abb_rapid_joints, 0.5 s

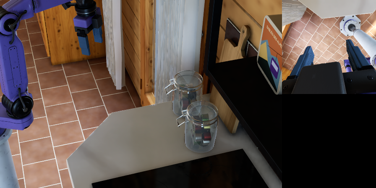R joints -18 -50 -3 93 -3 87 66, 248 309 322, 7 3 -100, 4 -100 -2, 73. Camera 1033 -802 1173, -37 69 -62, 88 47 0
MoveAbsJ [-18.1,-50.2,-2.7,93.0,-3.4,86.6,66.0], vmax, fine, tool0;
g_MoveTo 73.1;

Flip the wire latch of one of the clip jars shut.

MoveAbsJ [-18.6,-54.2,-1.7,108.9,-21.7,57.5,69.7], vmax, fine, tool0;
g_MoveTo 70.0;
